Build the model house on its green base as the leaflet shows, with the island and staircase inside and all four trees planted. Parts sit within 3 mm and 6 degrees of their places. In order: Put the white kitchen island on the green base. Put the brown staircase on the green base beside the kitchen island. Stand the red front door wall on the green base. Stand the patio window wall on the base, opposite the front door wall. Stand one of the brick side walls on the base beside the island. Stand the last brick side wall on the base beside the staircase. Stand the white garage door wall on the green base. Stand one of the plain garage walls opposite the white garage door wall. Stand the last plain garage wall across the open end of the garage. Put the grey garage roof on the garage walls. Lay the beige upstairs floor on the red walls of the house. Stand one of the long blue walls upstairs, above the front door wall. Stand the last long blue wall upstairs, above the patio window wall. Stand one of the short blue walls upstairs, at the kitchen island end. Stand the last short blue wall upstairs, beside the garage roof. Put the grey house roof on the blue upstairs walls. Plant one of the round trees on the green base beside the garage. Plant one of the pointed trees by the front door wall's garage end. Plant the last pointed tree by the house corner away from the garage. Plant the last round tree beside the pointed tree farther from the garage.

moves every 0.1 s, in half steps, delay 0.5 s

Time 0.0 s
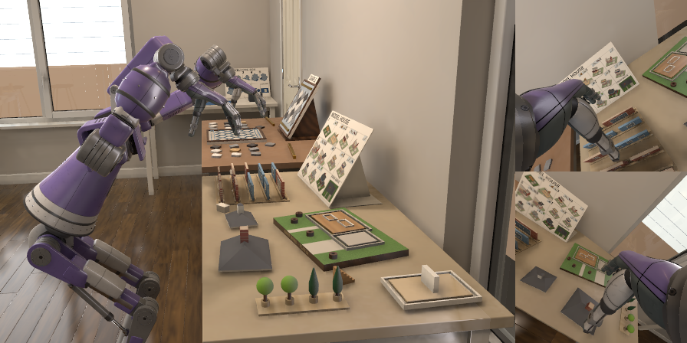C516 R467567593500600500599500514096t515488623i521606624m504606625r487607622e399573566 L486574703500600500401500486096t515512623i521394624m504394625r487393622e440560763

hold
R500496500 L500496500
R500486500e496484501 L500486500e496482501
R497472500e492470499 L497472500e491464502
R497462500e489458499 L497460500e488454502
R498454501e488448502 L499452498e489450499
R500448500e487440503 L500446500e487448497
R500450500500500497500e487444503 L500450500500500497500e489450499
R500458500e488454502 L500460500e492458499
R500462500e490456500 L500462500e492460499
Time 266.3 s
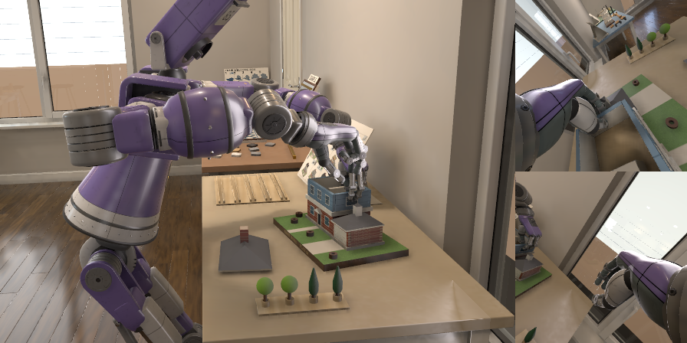C516 R540570497538591519581458540019t515530625i524563625m506563625r490541566e430542464 L561616600504600498466503594003t515462624i524443625m506443625r490457556e501553675

Lt500493498m499504498
Lt501492498m499505498
L503500500t501491497i499503499
Lt501490497r500500499
Lt501491497
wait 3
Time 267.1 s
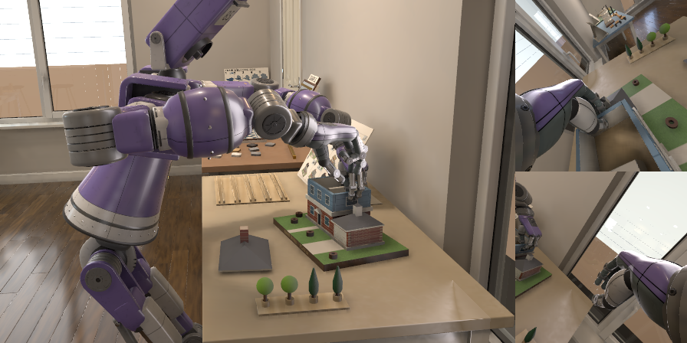C516 R540570497538591519581458540019t515530625i524563625m506563625r490541566e430542464 L561616600504600498466503594004t515462624i524443625m506443625r490457557e501553675

L500500500t501494499i500502500m500504498
Lt500496499i500501500r500500501
Lt500497499m500503499r500500502
Lt500498499i500501500m500502499
Lt500499500i500501500m500501500r500500499
Lt500501500i500499500m500499500
Li500498500m500498500
Lt500502500i500497500m500497500
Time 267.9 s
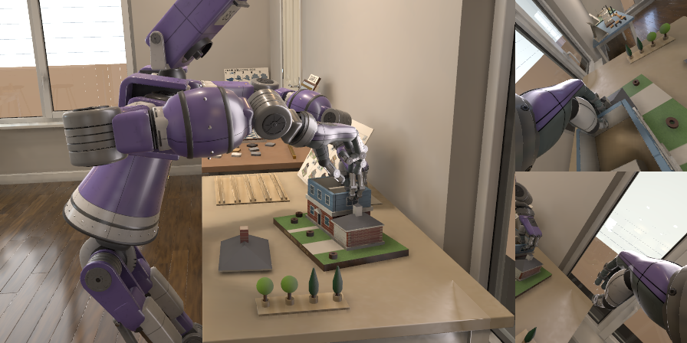C516 R540570497538591519581458540019t515530625i524563625m506563625r490541566e430542464 L561616600504600498466503594004t515462624i523442625m506442625r490457556e501553675

Li500497500
Lt500503500i500499500r500501502
Lr500501505
L499498498r500503506
L499486498r500502506
L500472500r500501505
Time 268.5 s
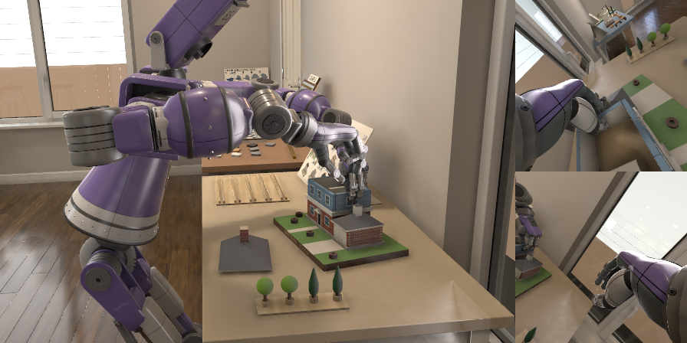C516 R540570497538591519581458540019t515530625i524563625m506563625r490541566e430542464 L561616600504600498466503594009t514464624i523440625m506440625r490457556e501553675

L500450500r500500504
L500436500e498462504
L500450500
L500478500
L500496500
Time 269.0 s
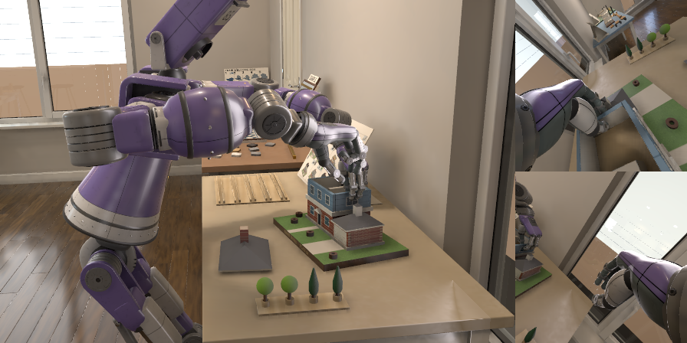C516 R540570497538591519581458540019t515530625i524563625m506563625r490541566e430542464 L561615600504600498466503594012t514467624i523439625m506439625r490460562e501553675

hold
hold
hold
R492482494498488501500i500501500m500501500 L489492524496492498500
R483464485497472505500t500499500i500502500m500502500 L479482553493484498500
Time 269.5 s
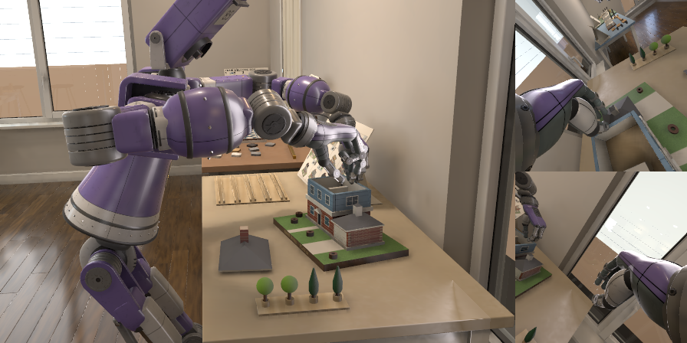C516 R540570497538591519581458540019t515530625i524563625m506563625r490541566e430542464 L561603600504600498466503594012t514467624i523439625m506439625r490460566e501546676

R479466484495454507500 L468474581492480496500
R478478482494440508500t500498500i500502500m500502500 L460470597490474498500e421482590
R479488486494434508500 L458468604489472496500e408484590
R478496489492432506500t500497500i500502500m500502500 L456466605491472495500e401490581
R479504494492432506500 L455468603491472495500e393496571
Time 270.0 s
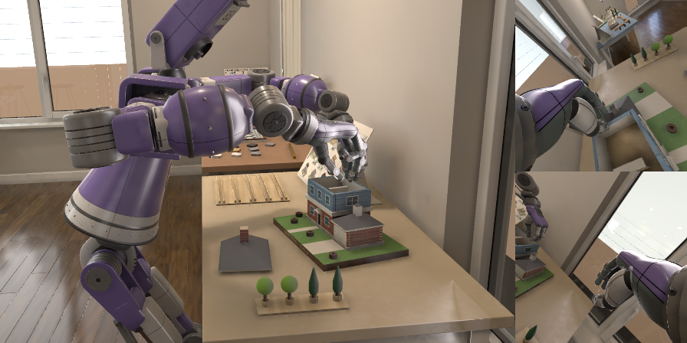C516 R539567495536591520579459545019t515530625i524564625m506564625r490541566e431543464 L560602603505600496462505592012t514467624i523439625m506439625r490460566e499546678

R477506498489432506500t500498500i500503500m500502500 L456464605491472495500
R477512503488434504500t500498500m500502500 L457470602492474496500
R477514506487432503500t500498500i500502500m500503500 L457468602491472495500
R475516510487434503500t500498500i500502500 L455468601491472492500
R474518516488436502500t500497500i500502500m500502500 L457468599492474494500
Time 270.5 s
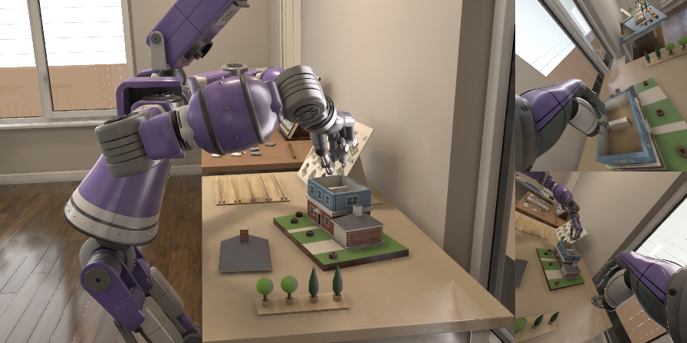C516 R532563492516594529543467584025t515527625i524566625m506567625r490541566e445546462 L549593630512599489441516579012t514467624i523439625m506439625r490460566e478543701

R480518516492448499500i500502500m500502500 L466474579493480495500
R484516515493458501500 L474480563496484495500
R484514515493464501500 L478484552497486497500
R483514517493466498500t500498500i500502500m500502500e511488504 L478484552497486497500e474506500
R477518526495460497500e506476501 L473478565497482493500e443518497
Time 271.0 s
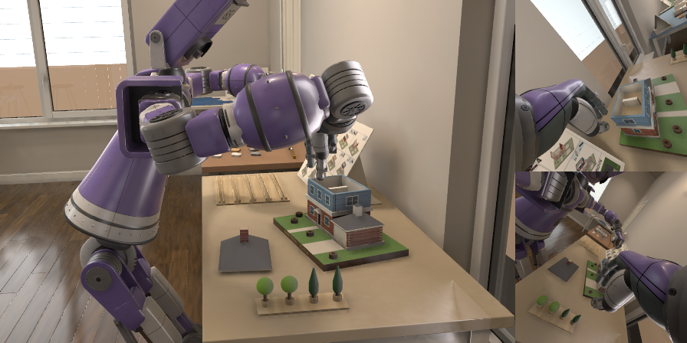C516 R524566493498597523486477596031t515524625i524570625m506570625r490541566e463545465 L537584658522596485424527559012t514467624i523439625m506439625r490460566e446545714

R474522534495452497500e508474504 L467476576495478491500e432522493
R467528545493446495500t500498500i500502500m500501500e511482504 L462474583495478491500e432520489
R461536560492440494500m500501500e517490505 L461470591495476491500
R455546578494436492500e522496508 L464474586497476493500
R452548590497440493500e530494512 L472480564498482494500
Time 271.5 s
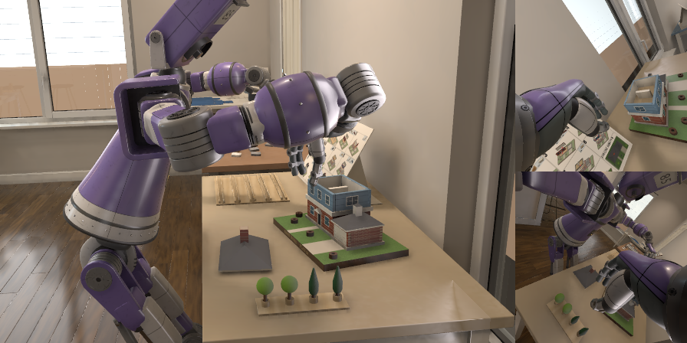C516 R518571498492599514446484582037t515521624i524573625m506573625r490541566e469543467 L529577677530594486416533543012t514467624i523439625m506439625r490460566e424549714

R453550598497446493500e541492518 L482486541499488496500
R454552602498454494500e551492525 L494494518e490498498
R455552603499464496500e563490536 Le498492501
R459552605502470496500
R462556606502476496500
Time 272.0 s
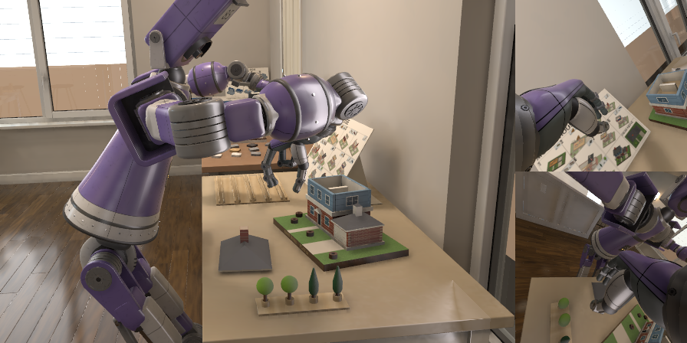C516 R509581514493600504412492546040t515519624i524575625m506574625r490541566e473541468 L520571697540591489413541525012t514467624i523439625m506439625r490460566e410554711

R463556607502482496500e584504568
R463558607503486497500e585508583
R468562603502488499500e582520591
R470566596502492499500e571530594
R476566581504496499500e551536582 L500500500
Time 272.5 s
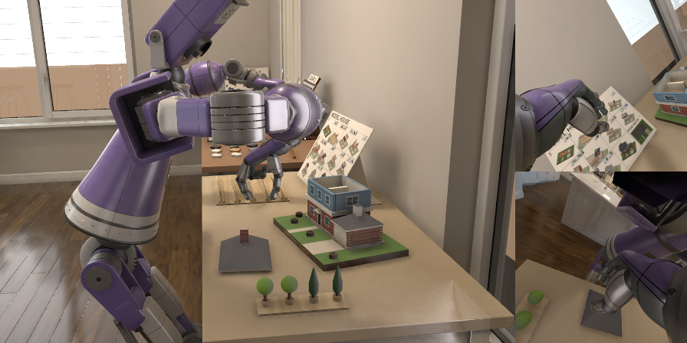C516 R497595541498600499401498510040t515519624i524575625m506574625r490541566e488538477 L519569701541591490412542522012t514467624i523439625m506439625r490460566e407554710

R483560558
R491552536
R498536517
R499516506500500500500
R501502502500500500500
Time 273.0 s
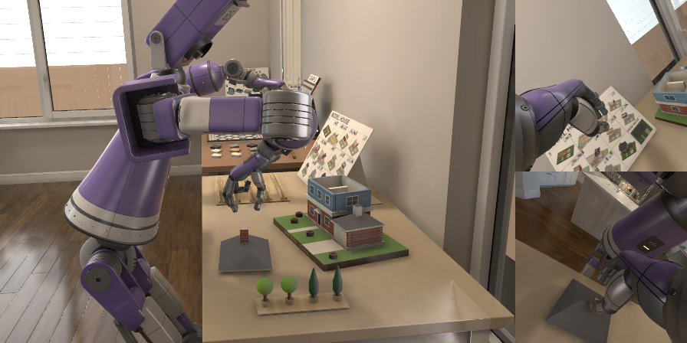C516 R487612568500600499400500497040t515519624i524575625m506574625r490541566e511542501 L519569701541591490412542522012t514467624i523439625m506439625r490460566e407555710

hold
R500500500
hold
hold
hold
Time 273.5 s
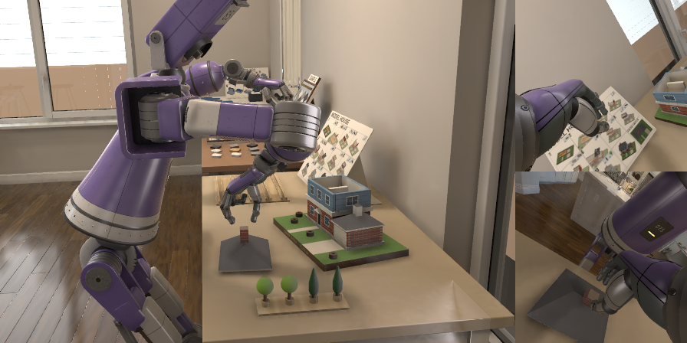C516 R485622574500600500400500496040t515519624i524575625m506574625r490541566e516550511 L519569701541591490412542522012t514467624i523439625m506439625r490460566e407555710

R503512500
R504526499500502500500
R504536499
R502540499e502516509
R500532500
R498522501
hold
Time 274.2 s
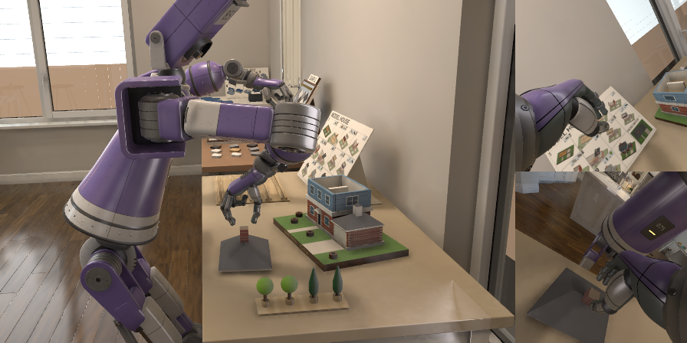C516 R486624574500600500400500497040t515519624i524575625m506574625r490541566e516551511 L519569701541591490412542522012t514467624i523439625m506439625r490460566e407555710

hold
R502500499t500504500i500498500m500498500
Rt500506500i500496500m500495500
Ri500496500
Rt500505500i500496500m500495500
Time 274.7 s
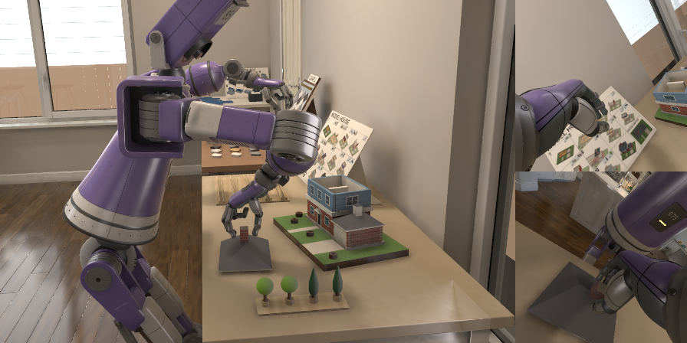C516 R486632574500600500400500497040t515519624i524575625m506574625r490541566e516555512 L519569701541591490412542522012t514467624i523439625m506439625r490460566e407555710

Rt500504500i500496500m500495500
Rt500504500i500496500m500495500
Rt500504500i500496500m500495500
Rt500505500i500496500m500495500
Ri500496500m500501500
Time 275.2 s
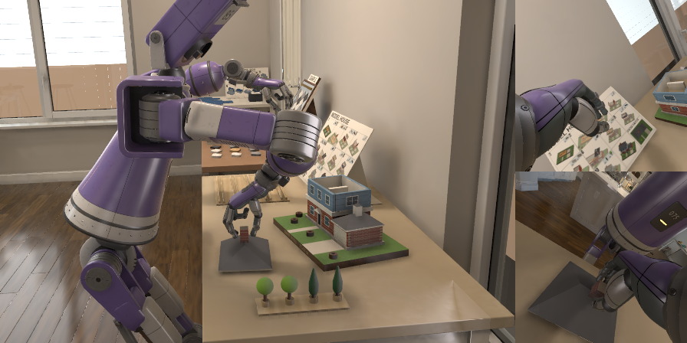C516 R486632574500600500400500497031t515525624i524571625m506570625r490541566e516555512 L519569701541591490412542522012t514467624i523439625m506439625r490460566e407555710

Rt500499500i500496501m500501500
Rt500504499i499499500m500497499
Rt501511497i499496498m500493498r500500499
Rt501517495i499494497m500491497r500500497
Rt502518494i499492497m500491496
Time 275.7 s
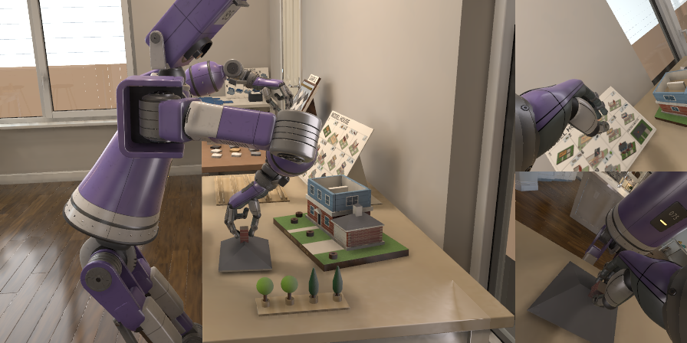C516 R486631574500600500400500497020t515530625i524565625m506564626r490541566e516555512 L519569701541591490412542522012t514467624i523439625m506439625r490460566e407555710

Rr500500497
R498498501r500500497
R498490501m499491497
R500480500r500500497
R502468499
R500458500t501517495r500501497
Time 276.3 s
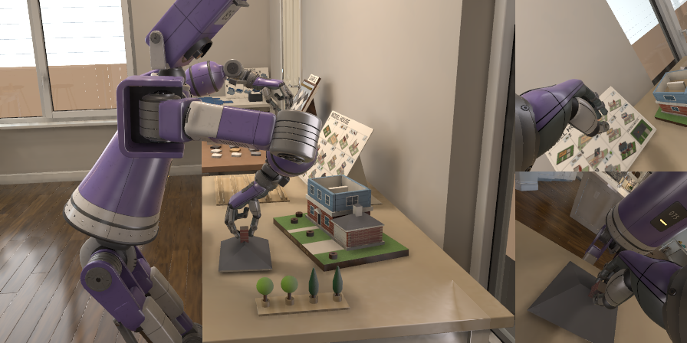C516 R486632574500600500400500497017t515532624i524564625m507564625r490541563e516555512 L519569701541591490412542522012t514467624i523439625m506439625r490460566e407555710

R500452500
R500454500
R499474498r500501498
R500492500
hold
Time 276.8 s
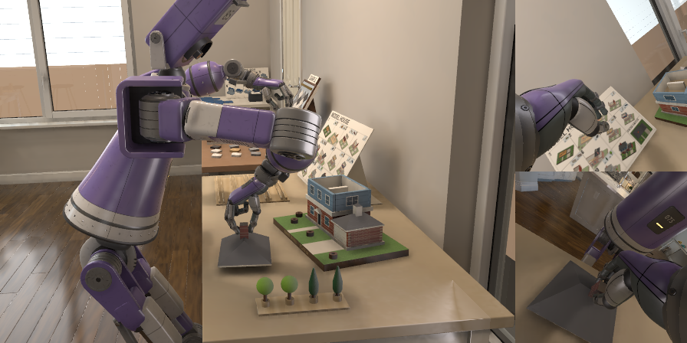C516 R486628574500600500400500497017t516532624i524564625m506564625r490541559e516553511 L519569701541591490412542522012t514467624i523439625m506439625r490460566e407555710

hold
hold
R516488487500516500500e487486472
R534474472500534500500e471478442
R549462462500550500500e454476419
